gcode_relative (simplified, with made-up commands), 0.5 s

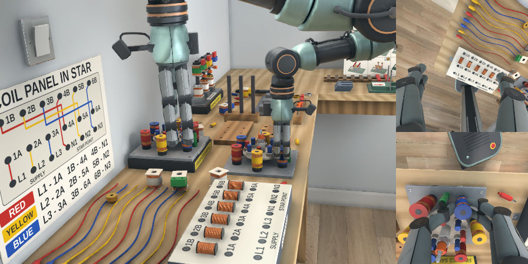R 306 -254 850, 0 3 -100, 32 95 2, 18, tips 0 -19 144, 12 17 146, -12 16 146. L 599 129 1082, 0 0 -100, 0 -100 0, 126, tips 0 75 145, 12 -74 147, -12 -74 147. Base. Camera 639 792 1288, -10 -94 -32, -99 13 -5

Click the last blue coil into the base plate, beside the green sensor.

T1 G91 G1 X1.1 Y0.4 Z12.1 A0.0 B0.0 C-0.2 S30.7
T1 M100 (thumb) 0.0 -30.1 11.8
T1 M100 (index) 0.0 26.0 8.0
T1 M100 (middle) 0.0 26.3 8.2
T2 G91 G1 X-0.3 Y0.3 Z0.1
